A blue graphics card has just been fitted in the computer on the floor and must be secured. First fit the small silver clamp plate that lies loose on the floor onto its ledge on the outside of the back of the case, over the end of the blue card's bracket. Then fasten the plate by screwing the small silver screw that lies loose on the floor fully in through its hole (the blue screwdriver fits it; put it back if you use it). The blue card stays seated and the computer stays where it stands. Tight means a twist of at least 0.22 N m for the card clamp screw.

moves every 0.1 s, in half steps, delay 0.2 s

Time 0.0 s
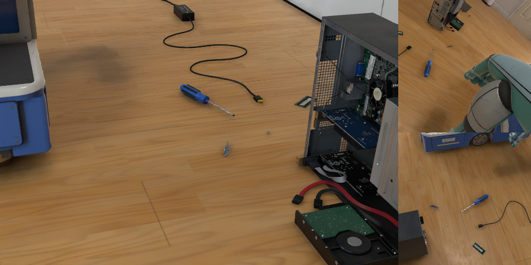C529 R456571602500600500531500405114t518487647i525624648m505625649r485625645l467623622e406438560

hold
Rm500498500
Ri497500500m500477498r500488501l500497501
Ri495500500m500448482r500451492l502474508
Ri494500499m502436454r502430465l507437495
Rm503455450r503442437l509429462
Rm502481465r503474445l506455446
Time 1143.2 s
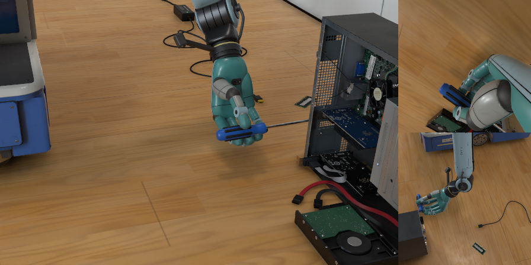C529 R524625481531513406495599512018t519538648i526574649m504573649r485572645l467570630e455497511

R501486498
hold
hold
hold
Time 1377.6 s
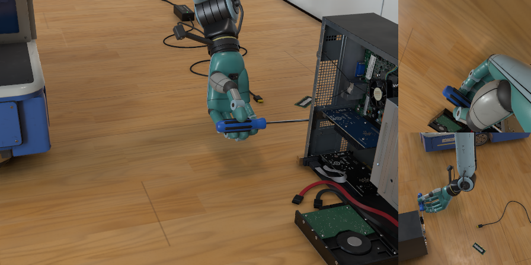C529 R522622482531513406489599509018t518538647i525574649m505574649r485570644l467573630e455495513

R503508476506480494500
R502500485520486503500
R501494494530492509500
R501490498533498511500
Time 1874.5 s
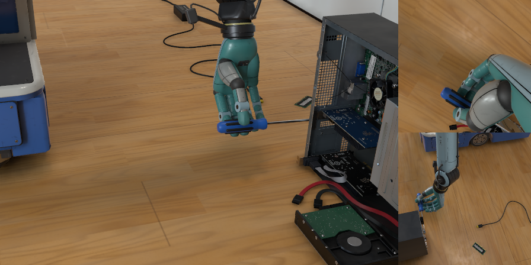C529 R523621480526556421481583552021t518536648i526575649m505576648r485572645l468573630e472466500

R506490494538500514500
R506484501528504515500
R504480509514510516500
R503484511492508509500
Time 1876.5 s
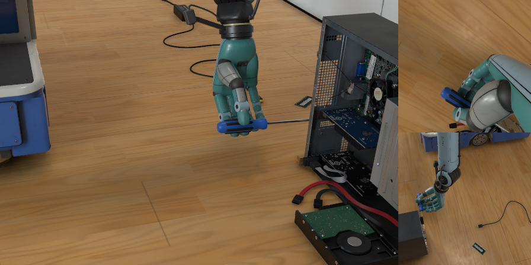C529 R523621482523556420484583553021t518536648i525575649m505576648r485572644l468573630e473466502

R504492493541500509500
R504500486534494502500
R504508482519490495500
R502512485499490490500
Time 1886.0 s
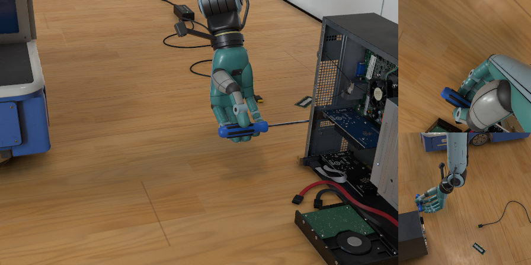C529 R523623480532538413489592537021t518537648i525575649m505576649r486572645l468573630e473471507

R502480504527508517500
R502472515513514520500
R500478519492514514500
R498490518476510504500
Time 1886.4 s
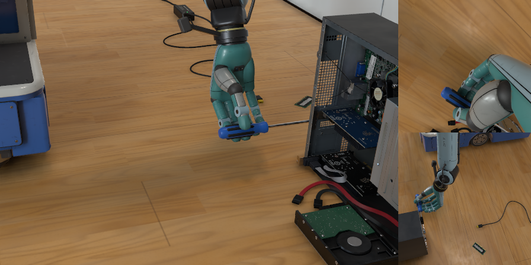C529 R523622480528555421482584552021t518537648i525575649m505576649r485572645l468573630e477464502

R500500512464504497500
R500508504460500489500
R501516494471492482500
R502522485488486478500
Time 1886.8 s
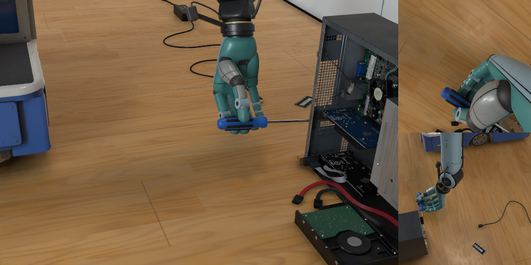C529 R523620482522546414482588543021t518537648i525575649m505576649r485572645l468573630e474469508

R502518485508486486500
R502508489525490497500
R501496494535494508500
R502492497539498512500
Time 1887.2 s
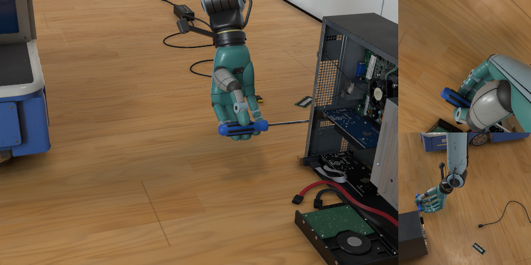C529 R523623480531539413488592537021t518537648i525575649m505576649r485572645l468573630e473471507

R501490506531508510500
R499494516517516506500
R499498521496516500500i499487496r501498499
R499502516477512495500
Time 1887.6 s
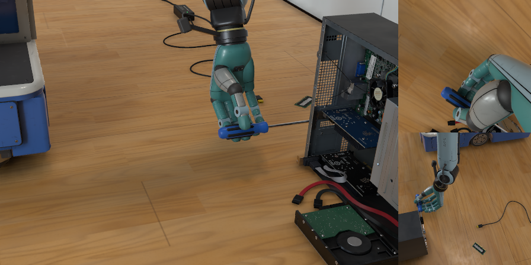C529 R523623480529555422484583553021t518537648i525575649m505576649r485572645l468573630e477464502

R500506512466506491500
R501506506461502490500
R500500500468496494500
R501492494478492501500
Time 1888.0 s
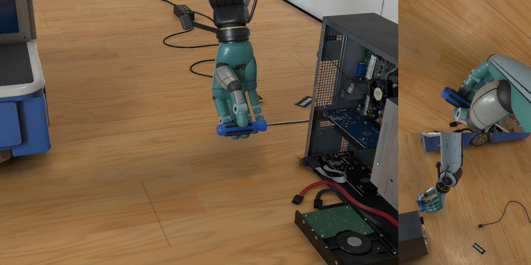C529 R523623482525546415489589545021t518537648i525575649m505576649r485572645l468573630e474470508

R502490492
hold
hold
hold
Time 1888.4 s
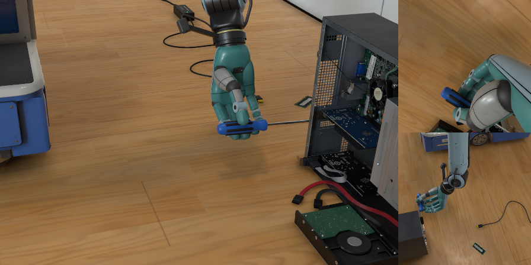C529 R523622481528536411488593534021t518537648i525575649m505576649r485572645l468573630e472473510

hold
R501496494499494502500
R503494488501490503500
R504492486512490507500
R505490489524494510500
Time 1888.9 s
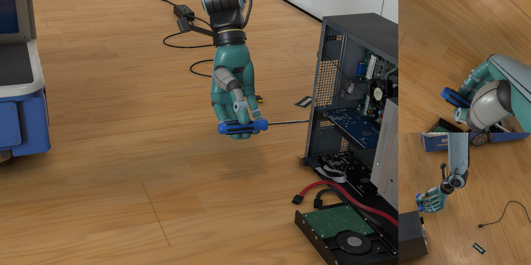C529 R523621480529536411487593533021t518537648i525575649m505576649r485572645l468573630e472473510

R502488492535498515500
R502488497538502514500
R501494510532512508500
R497502524519520500500
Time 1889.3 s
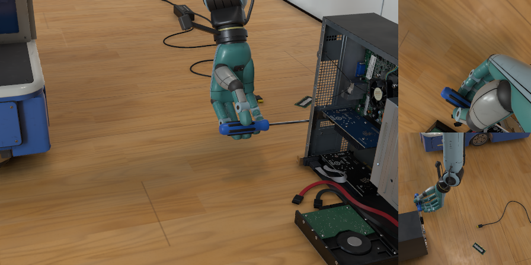C529 R523621479531545416481589541021t518537648i525575649m505576649r485572645l468573630e475468506

R498506527497520493500
R496508521477514491500
R499508513464508490500
R500508504461502490500
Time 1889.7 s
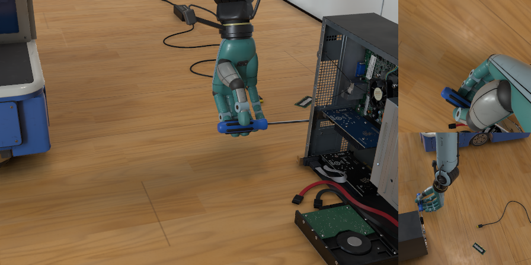C529 R523621482523554419484584552021t518537648i525575649m505576649r485572645l468573630e476465505

R502502492469490493500r500499500
R505496477482480498500
R504490474502480504500
R504488482521486511500
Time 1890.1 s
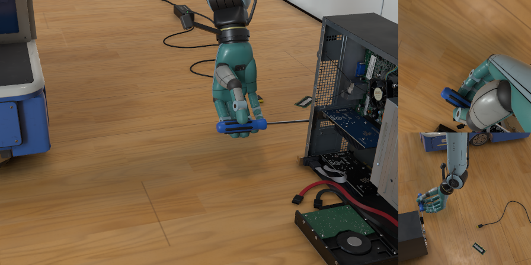C529 R523622482526538411488592536021t518537648i525575649m505576649r485572645l468573630e472473510

R502488489534494514500
R503490495539498512500
R502502501533504504500
R499512506520508494500
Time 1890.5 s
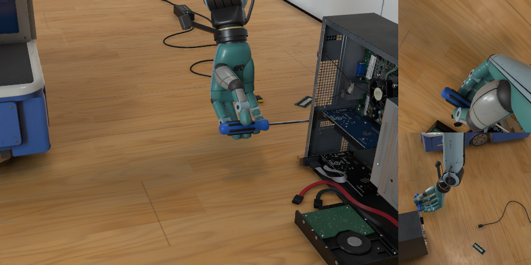C529 R523621479530548417481588544021t518537648i525575649m505576649r485572645l468573630e476465504

R499516509498508487500e495514511
R499514509481506486500
R499512509467504485500
R500508507462504486500
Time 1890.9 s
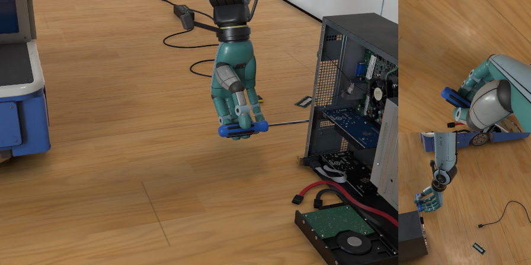C529 R523623480529554421484584552021t518537648i525575649m505576649r485572645l468573630e477465503

R500498507468502494500
R500488507477502502500
hold
R501488506494502506500
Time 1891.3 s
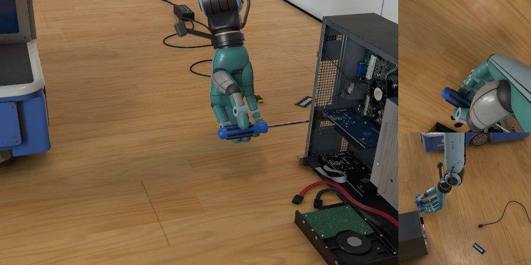C529 R523623480530538413490592537021t518537648i525575649m505576649r485572645l468573630e473473509

R501494503
hold
hold
hold
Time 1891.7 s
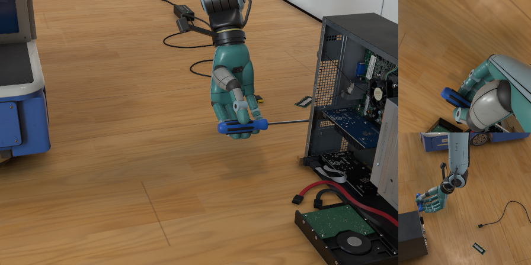C529 R523621481529536411487593533021t518537648i525575649m505576649r485572645l468573630e473473510

R502494492499496502500
R504492486501490506500
R505490484511490509500
R503490488525494513500
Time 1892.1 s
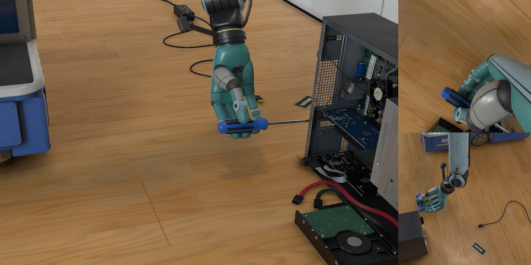C529 R523621480530536411486593533021t518537648i525575649m505576649r485572645l468573630e473472510

R502488492535498515500
R502490497539502512500
R499498509532512506500
R496506521519520495500
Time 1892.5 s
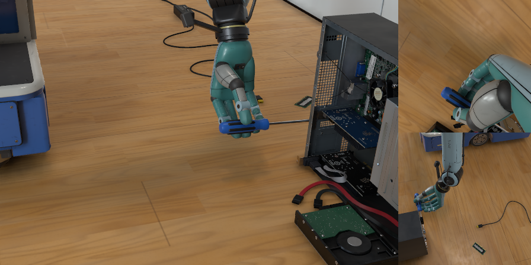C529 R523620479529550419479587545021t518537648i525575649m505576649r485572645l468573630e477465504

R497512524499520490500
R497512520480514487500
R499510513465508488500
R500506504461502490500
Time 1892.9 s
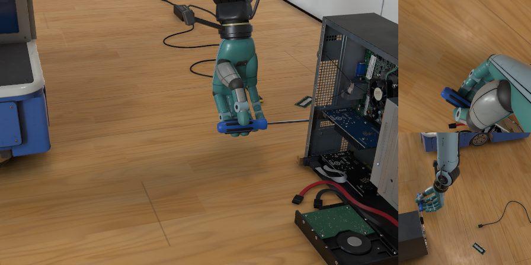C529 R523622482524553418486585551021t518537648i525575649m505576649r485572645l468573630e477465504

R502498492468490494500
R504490479482480503500
R505486477501482510500
R504486482519488514500
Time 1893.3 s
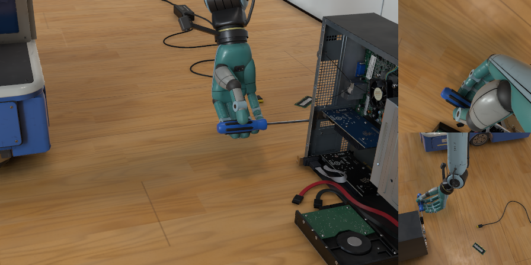C529 R523621481528538411488593535021t518537648i525575649m505576649r485572645l468573630e473472510

R504488490533496515500
R503490495539500512500
R501502498534502502500
R499512502521506492500
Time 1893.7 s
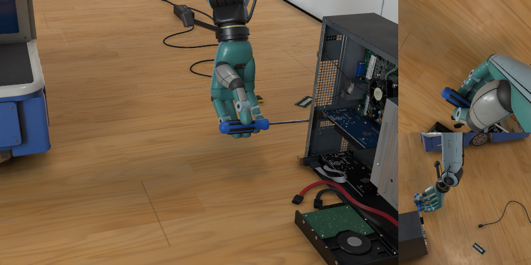C529 R523620479529550418479586546021t518537648i525575649m505576649r485572645l468573630e477465504

R497518505499506486500
R499516506480504483500
R499512506467502485500
R500508507462502486500
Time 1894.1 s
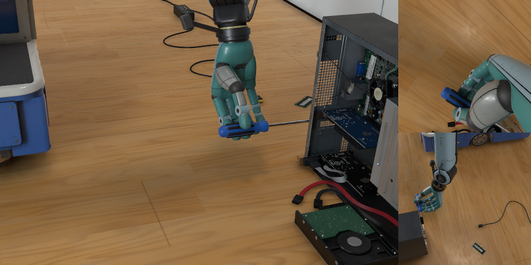C529 R523622480530553420484585550021t518537648i525575649m505576649r485572645l468573630e476465503

R500498507468504494500
R501490510477506502500
R499486509
R500490507
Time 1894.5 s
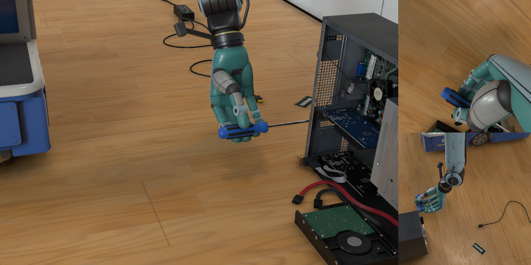C529 R523622480530537412489593535021t518537648i525575649m505576649r485572645l468573630e472473509

hold
hold
hold
R503492499499498506500
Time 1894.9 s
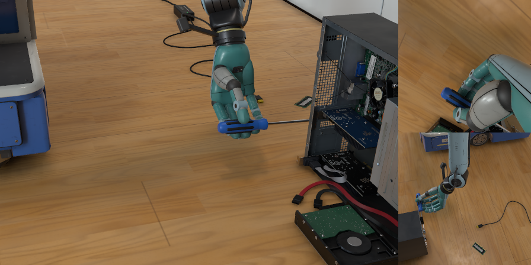C529 R523621481528535411488594533021t518537648i525575649m505576649r485572645l468573630e472473510

R503486499500498512500
R502482497509498515500
R502484497523500516500
R503486495535502515500
R503492495539504512500
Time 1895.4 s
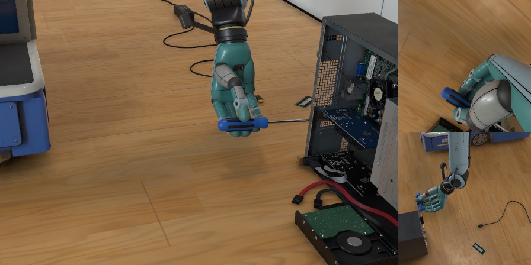C529 R523620481528538412483592535021t518537648i525575649m505576649r485572645l468573630e474470509

R502506497534504498500
R499522502523506486500
R497528505503504480500
R498522508484504481500
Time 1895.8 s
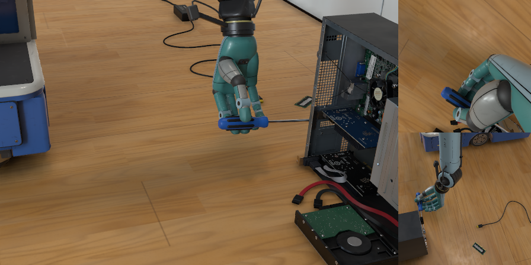C529 R523620481525555420480584551021t518537648i525575649m505576649r485572645l468573630e477463502

R499514506468502483500
R500506504461502488500
R502490501467498501500
R503474499477496514500
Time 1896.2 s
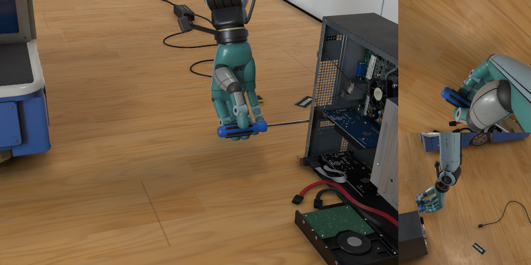C529 R523623481528546416489589545021t518537648i525575649m505576649r485572645l468573630e473470507

R502470497499496521500
R502476497518498520500
R503484495533500518500
R501490494538500514500
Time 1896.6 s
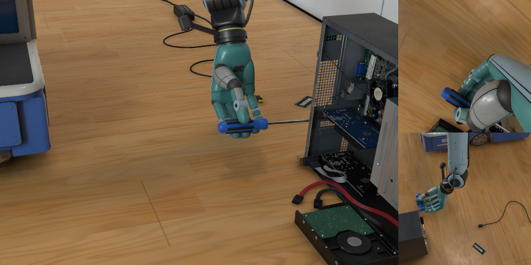C529 R523620481527539412484592536021t518537648i525575649m505576649r485572645l468573630e474470508

R503500488533496504500
R502510485520492494500
R500516488498492487500t499519494i500487496r500498499
R500514496481496486500
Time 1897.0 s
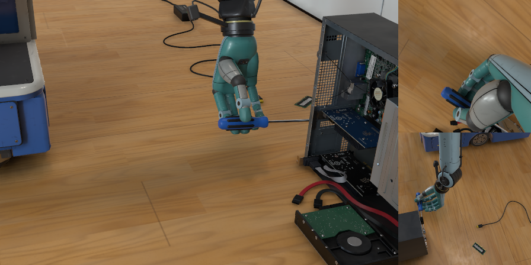C529 R523620480525555421478583551021t518537648i525575649m505576649r485572645l468573630e477463502

R499512502467498485500
R499508506463500484500
R498504511470504488500
R497498517480510495500
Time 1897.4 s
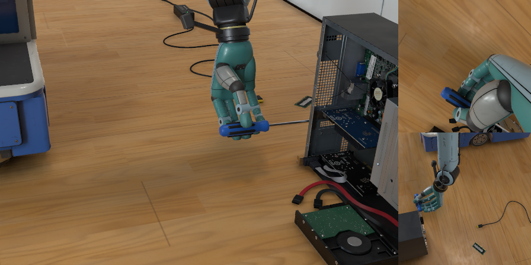C529 R524622479531546417483589543021t518537648i525575649m505576649r485572645l468573630e474469506

R498496515
hold
hold
hold
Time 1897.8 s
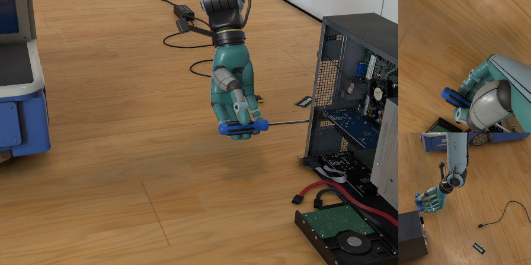C529 R523621481529536411487593533021t518537648i525575649m505576649r485572645l468573630e471473510

hold
R502494497500496504500
R504490490500494507500
R503486488512494512500
R504488490524496515500
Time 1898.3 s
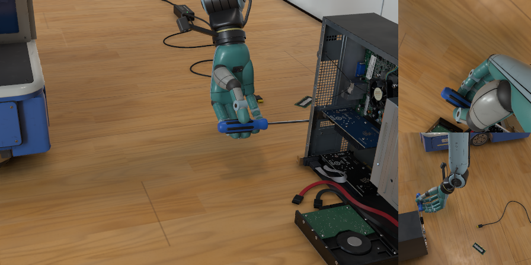C529 R523621481529536411487593533021t518537648i525575649m505576649r485572645l468573630e471473510

R502488492535498515500
R502492497539502512500
R499502506533510504500
R497514517521516492500
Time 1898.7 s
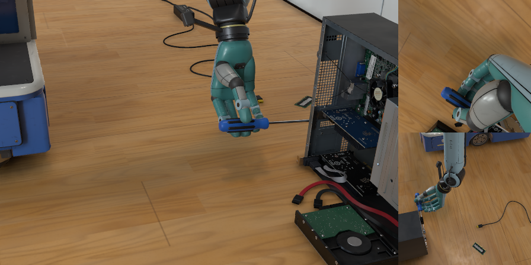C529 R523620480529547417479588543021t518537648i525575649m505576649r485572645l468573630e476465504

R496518518499516486500
R497516517481512486500
R498512511466506486500e474556550
R500508504462500489500
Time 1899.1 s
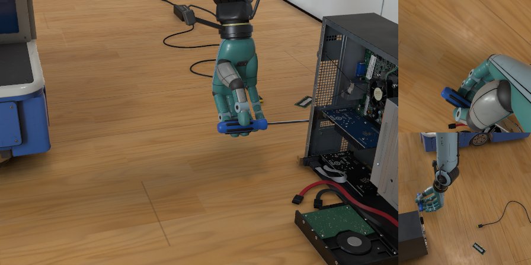C529 R523622482525554420485584552021t518537648i525575649m505576649r485572645l468573630e475466504

R501494494467492496500
R503482483479484508500
R504478482501484514500
R505482484520490517500
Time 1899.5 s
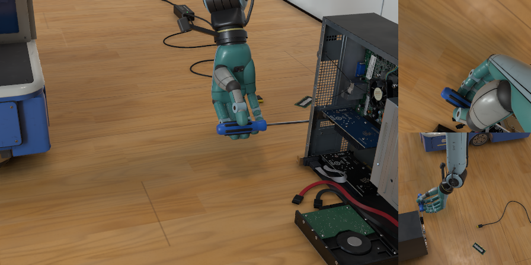C529 R523622482527538412489592537021t518537648i525575649m505576649r485572645l468573630e472473510

R502486489533496515500
R502490492538500514500
R501502494531500503500
R500514496521500492500
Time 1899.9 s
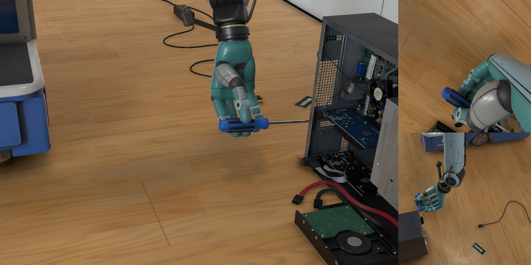C529 R523620480529545416480589541021t518537648i525575649m505576649r485572645l468573630e475467506

R498520499499500486500
R498518503482502484500
R499512506467502485500
R499508506463502484500
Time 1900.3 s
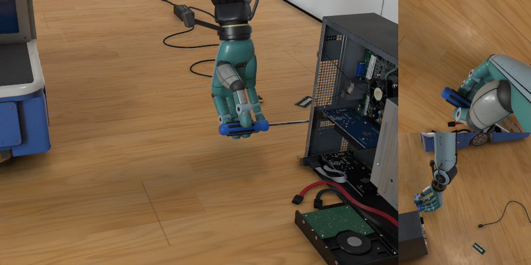C529 R523622479530554421482584551021t518537648i525575649m505576649r485572645l468573630e476465502

R499500509468504492500
R499492513478506501500
R500490512
R499492509495504504500
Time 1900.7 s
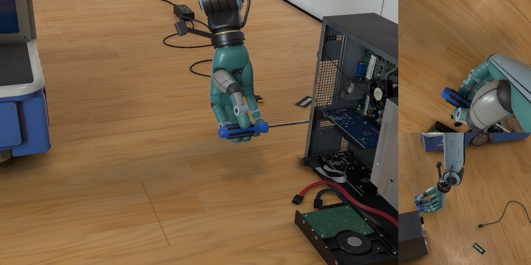C529 R523622480531538413489593536021t518537648i525575649m505576649r485572645l468573630e472473509

hold
Rt501520494r500499500
hold
hold
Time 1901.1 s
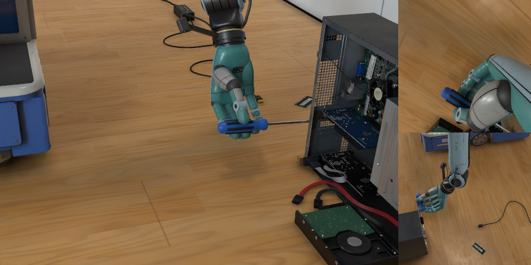C529 R523621481528536411488593533021t518537648i525575649m505576649r485572645l468573630e471474510

R497498498
R492498498
hold
R492500498
hold
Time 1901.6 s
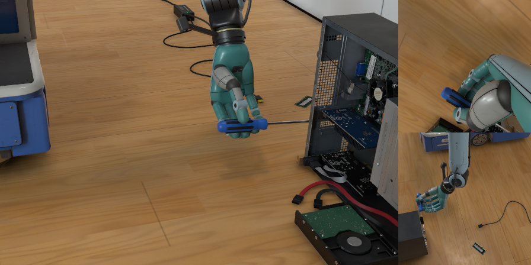C529 R522621481529536411488593533021t518537648i525575649m505576649r485573645l468573630e471473510

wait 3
R501498498
R503498499
hold
hold
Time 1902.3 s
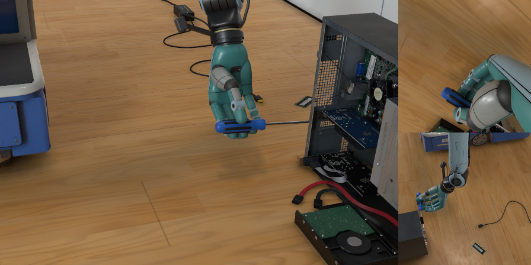C529 R522621481528536411488593533021t518537648i525575649m505576649r485573645l468573630e471473510

R502500501
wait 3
R502496501
R501496503
R501494503
